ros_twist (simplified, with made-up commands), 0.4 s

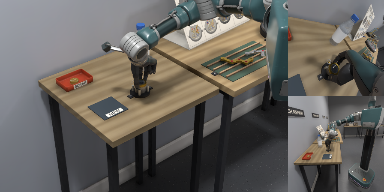R 494 -288 47, 0 0 -100, -16 -99 0, 39, tips 17 19 124, 24 73 125, 5 73 124, -10 43 56, -22 42 51. Base. Camera 276 1134 946, 12 -82 -56, -99 -14 -1

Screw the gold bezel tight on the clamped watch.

twist: {linear: {x: -0.002, y: 0.000, z: -0.001}, angular: {x: -0.03, y: -0.01, z: -0.50}}
gripper: {position: 0.039}
thumb: {thumb_x: -0.004, thumb_y: -0.037, thumb_z: 0.007}
index: {index_x: 0.002, index_y: 0.019, index_z: 0.003}
middle: {middle_x: 0.000, middle_y: 0.018, middle_z: 0.004}
ring: {ring_x: 0.000, ring_y: 0.000, ring_z: 0.000}
little: {little_x: 0.000, little_y: 0.000, little_z: 0.000}
cmd_vel: {linear: {x: 0.000, y: 0.000}, angular: {z: 0.000}}
